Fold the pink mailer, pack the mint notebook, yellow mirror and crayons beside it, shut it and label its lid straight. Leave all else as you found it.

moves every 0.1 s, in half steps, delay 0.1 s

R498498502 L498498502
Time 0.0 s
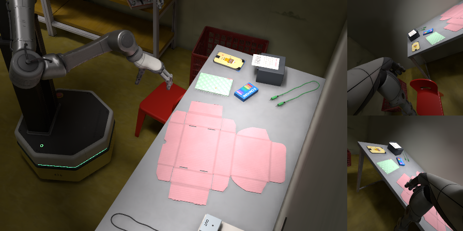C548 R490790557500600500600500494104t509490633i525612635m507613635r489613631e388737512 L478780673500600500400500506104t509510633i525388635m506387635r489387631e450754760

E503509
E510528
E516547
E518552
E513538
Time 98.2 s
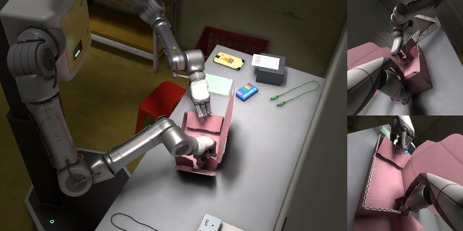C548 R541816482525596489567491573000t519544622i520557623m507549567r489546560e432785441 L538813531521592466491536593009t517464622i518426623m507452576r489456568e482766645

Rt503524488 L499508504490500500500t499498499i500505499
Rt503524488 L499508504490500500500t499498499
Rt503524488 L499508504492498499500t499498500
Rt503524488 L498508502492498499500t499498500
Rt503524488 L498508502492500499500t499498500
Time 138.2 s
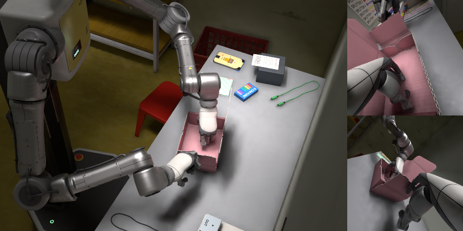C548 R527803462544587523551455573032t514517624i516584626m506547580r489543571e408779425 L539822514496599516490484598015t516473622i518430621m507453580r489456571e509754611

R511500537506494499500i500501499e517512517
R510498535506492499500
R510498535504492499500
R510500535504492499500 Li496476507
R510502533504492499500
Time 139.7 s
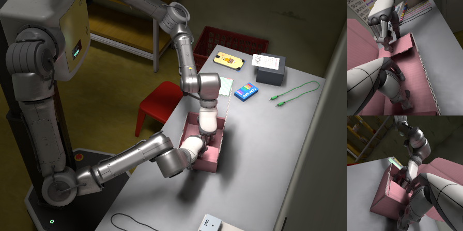C548 R532810483529593520541468585034t514517624i516587626m506547580r489543571e426780429 L539822514496599516490484598016t516473622i518429621m507453580r489456571e509754611

Ri501499500
hold
Ri500498500
hold
R500502498t501502498i500495498
R499504496502500500500t501506498i500492498
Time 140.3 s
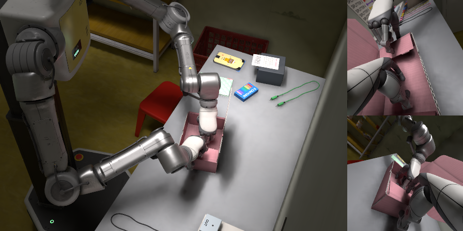C548 R532811482528594517542472587033t514517624i516586626m506547580r489543571e427780429 L539822514496599516490484598016t516473622i518429621m507453580r489456571e509754611

R499504494504500499500t501509498i501489498
R499504492504500499500t501508499i501488499
R499506492504500499500t499500502i501497499
R501506492t499499502m500500498r500500499
R500506490502500498500t499498501i500500499r500500498
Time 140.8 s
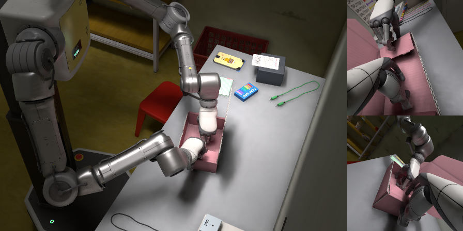C548 R532812481529594520541469586024t515523624i517579624m506547580r489543571e426780428 L539822514496599516490484598016t516473622i518429621m507453580r489456571e509754611

R500506490504500497500t500502497i500495498m500500498
R500506490t500503497m500500498r500500498
R501504492502500500500t500502498i501494499
R499504494
hold
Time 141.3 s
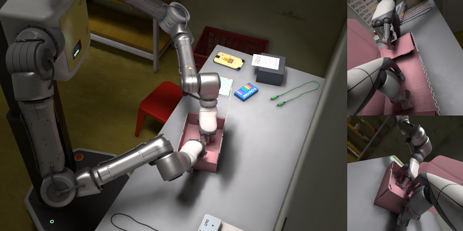C548 R532812480530593523541466585023t516525621i517580623m507547577r489543568e424779428 L539822514496599516490484598016t516473622i518429621m507453580r489456571e509754611

hold
R500500500500500500500 L500500500500500500500
hold
hold
Rt500503500i501494499 Li497485503
